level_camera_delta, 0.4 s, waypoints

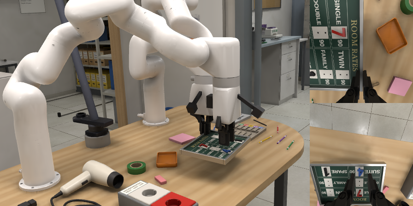R 188 355 943, 0 100 0, -57 0 -82, 28. L 146 379 1094, -5 100 -7, -82 0 57, 6. Camera 490, -2 25 97, 100 6 0

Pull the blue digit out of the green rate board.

R500527501503501501500 L500496500500500500494
